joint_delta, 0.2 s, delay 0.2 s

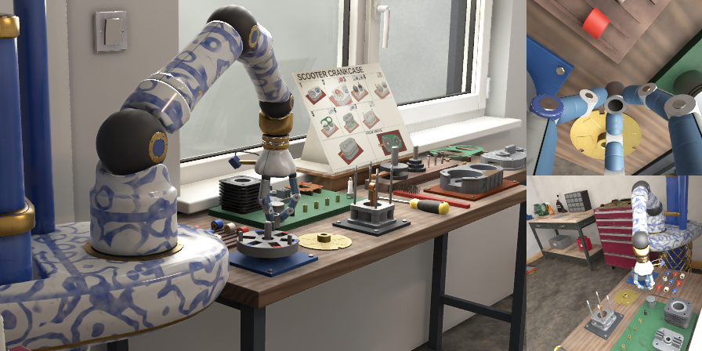R joints -33 55 12 73 -12 53 17, 501 369 52, 0 1 -100, 86 51 0, 19, tips 0 -16 146, 16 9 146, -16 9 146. Torso joints 494. Base. Camera -354 -1316 567, 43 88 -22, 90 -44 1

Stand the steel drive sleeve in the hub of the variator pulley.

R543311496766511364526485t500508497i489495495m511494495 B500500500
